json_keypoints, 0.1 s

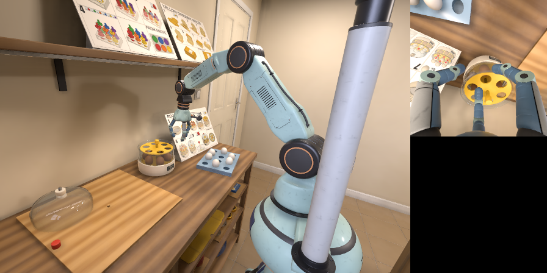R 565 -146 197, 5 1 -100, 17 98 2, 56, tips 0 -37 147, 31 18 146, -31 18 146. Base. Camera 21 619 540, 43 -83 -34, -87 -49 8
{"arm": {"points": [559.1, -146.6, 317.2, 558.8, -183.3, 196.7, 572.1, -108.1, 198.0], "thumb": [0.0, -36.5, 146.6], "index": [31.0, 18.4, 146.3], "middle": [-31.1, 18.3, 146.3]}, "base": [0.0, 0.0, 0.000]}

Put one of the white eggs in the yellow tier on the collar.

{"arm": {"points": [512.1, -177.0, 307.4, 512.4, -214.1, 187.0, 525.9, -138.2, 188.3], "thumb": [0.0, -36.4, 146.6], "index": [31.7, 18.6, 146.3], "middle": [-31.7, 18.5, 146.2]}, "base": [0.0, -0.2, 0.000]}
